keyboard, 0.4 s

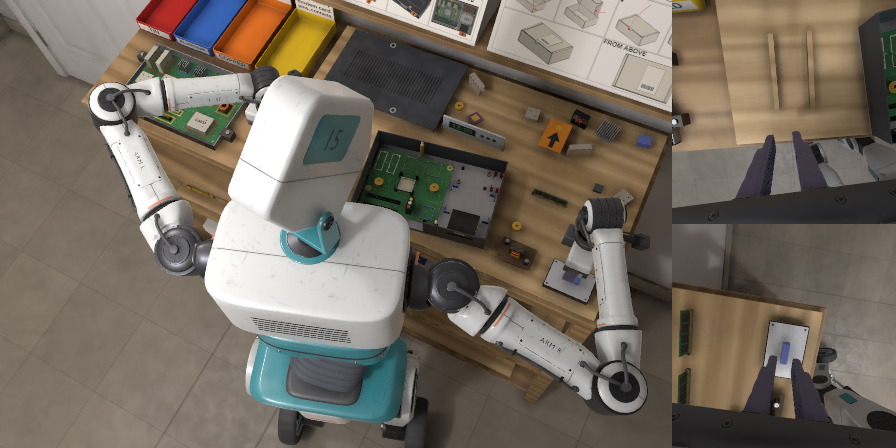R 366 1369 545, -1 100 0, -46 0 -89, 22. L -250 1341 855, 0 100 -1, 91 0 -42, 26. Base. Camera 1448, -9 89 44, 100 10 0

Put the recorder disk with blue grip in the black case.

R> d4 f7 s4 e1
